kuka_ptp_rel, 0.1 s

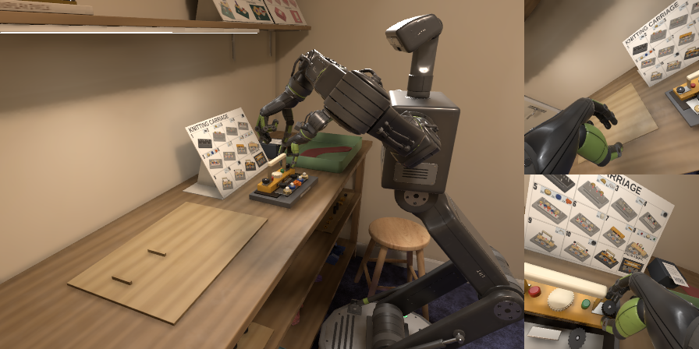R joints 87 62 -100 128 42 -75 105, 455 -228 78, 9 19 -98, 90 -43 0, 30, tips 14 24 124, 24 70 126, 6 69 125, -10 40 63, -21 39 57. L joints 138 57 -105 128 92 -82 70, 393 190 305, -1 0 -100, -100 1 1, 31, tips 15 -23 124, 24 -69 125, 6 -70 125, -10 -40 66, -21 -39 60. Torso joints 368. Base. Camera 149 1107 574, 28 -89 -37, -96 -29 -1

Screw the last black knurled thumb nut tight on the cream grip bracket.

R: PTP_REL {A1 0.97, A2 1.96, A3 -0.63, A4 -2.23, A5 5.38, A6 7.59, A7 -12.64}
R: GRIP(29.7)
R: SET_ring({ring_x 0.0, ring_y -0.2, ring_z 1.4})
L: GRIP(31.5)
